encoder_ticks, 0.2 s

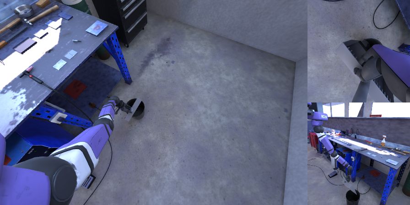R joints -104 21 34 28 -60 -72, 20 359 520, 72 -33 -61, -52 32 -79, 0, tips 16 43 120, 21 57 122, 4 51 123, -12 49 117, -27 52 107. Torso joints 240. Base. Head 83 69. Camera 207 56 1497, 4 36 -93, 99 -12 0
868,2286,2436,2369,1366,1224,0,16,43,120,21,57,122,4,51,123,-12,49,117,-27,52,107,240,0,0,2048,2994,2830

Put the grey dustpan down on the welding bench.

897,2223,2555,2332,1332,1243,0,11,74,100,20,43,117,6,34,112,-11,42,114,-27,53,107,240,0,0,2048,2994,2830
